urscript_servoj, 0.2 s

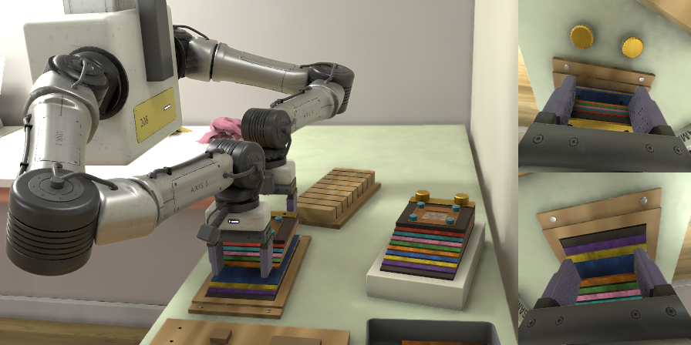R joints 57 67 -75 139 69 -90 -20, 327 -277 57, 0 -2 -100, -100 0 0, 70. L joints 76 10 -96 118 74 -89 19, 326 -51 57, 0 -1 -100, 100 0 0, 70. Torso joints 379. Base. Camera 610 -1207 524, -24 92 -30, 97 23 -6
servoj([0.9866, 1.1769, -1.3110, 2.4193, 1.2107, -1.5650, -0.3555]) # right
rq_move(64) # right
servoj([1.3205, 0.1716, -1.6710, 2.0530, 1.2867, -1.5525, 0.3287]) # left
rq_move(66) # left
set_torso([0.379])
set_base([0.000, 0.000, 0.0000])

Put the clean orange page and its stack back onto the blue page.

servoj([0.9726, 1.1688, -1.3144, 2.4148, 1.1983, -1.5392, -0.3511]) # right
servoj([1.3079, 0.1669, -1.6730, 2.0457, 1.2664, -1.5307, 0.3260]) # left
